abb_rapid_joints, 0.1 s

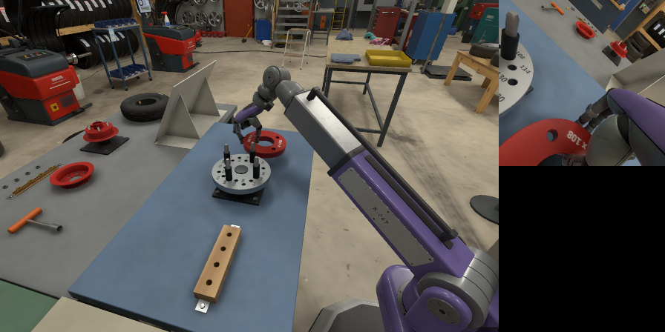R joints 41 117 191 20 -92 -36, 593 -379 61, -10 0 -99, 99 0 -10, 35, tips 15 15 123, 23 65 123, 4 65 122, -8 28 65, -17 30 57. Torso joints 350. Camera 441 361 492, 16 -79 -59, -98 -19 -1
MoveAbsJ [41.0,116.8,191.1,19.8,-92.0,-35.8], vmax, fine, tool0;
g_MoveTo 34.9;
Set_thumb [15.4,15.1,122.6];
Set_index [23.1,65.1,123.0];
Set_middle [4.0,64.9,122.3];
Set_ring [-8.0,28.2,64.9];
Set_little [-17.0,30.5,56.9];
Set_torso [350.0];

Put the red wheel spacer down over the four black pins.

MoveAbsJ [39.8,120.7,213.4,19.5,-96.4,-34.2], vmax, fine, tool0;
g_MoveTo 20.0;
Set_thumb [20.1,60.3,104.1];
Set_index [20.3,42.1,115.5];
Set_middle [5.5,42.5,112.2];
Set_ring [-8.1,28.3,63.2];
Set_little [-16.6,30.5,57.6];
